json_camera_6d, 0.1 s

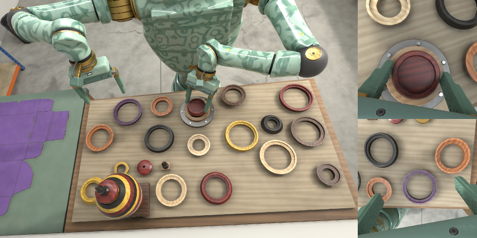R -242 -81 707, 16 60 78, -96 28 -3, 110. L 70 -57 844, -16 77 62, -84 -44 32, 73. Base. Camera 1679, -11 -43 -90
{"right": {"position": [-0.242, -0.081, 0.707], "rotation": [0.236, 0.749, -0.619, -0.959, 0.281, -0.025], "gripper": 0.110}, "left": {"position": [0.070, -0.057, 0.844], "rotation": [-0.514, 0.468, -0.719, -0.842, -0.435, 0.318], "gripper": 0.073}, "base": [0.000, 0.000, 0.000]}

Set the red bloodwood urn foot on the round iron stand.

{"right": {"position": [-0.242, -0.081, 0.707], "rotation": [0.236, 0.749, -0.619, -0.959, 0.281, -0.025], "gripper": 0.110}, "left": {"position": [0.070, -0.056, 0.846], "rotation": [-0.514, 0.468, -0.719, -0.842, -0.435, 0.319], "gripper": 0.063}, "base": [0.000, 0.000, 0.000]}
